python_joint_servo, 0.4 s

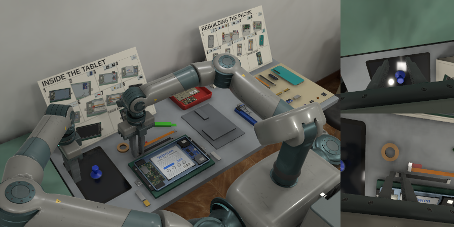R joints 102 0 -99 84 -77 82 -99, 577 118 20, 0 0 -100, 0 -100 0, 21. L joints 124 54 -123 103 -73 82 -48, 581 373 69, -1 0 -100, 100 0 -1, 50. Torso joints 501. Camera -208 574 1022, 59 -46 -66, -59 -81 3
right.servo_j([1.779, 0.005, -1.736, 1.459, -1.350, 1.435, -1.724])
right.gripper.move(0.021)
left.servo_j([2.159, 0.941, -2.152, 1.795, -1.267, 1.423, -0.837])
left.gripper.move(0.050)
torso.move(0.501)

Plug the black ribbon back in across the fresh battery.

right.servo_j([1.770, 0.006, -1.741, 1.461, -1.360, 1.425, -1.722])
left.servo_j([2.158, 0.941, -2.152, 1.794, -1.267, 1.423, -0.838])
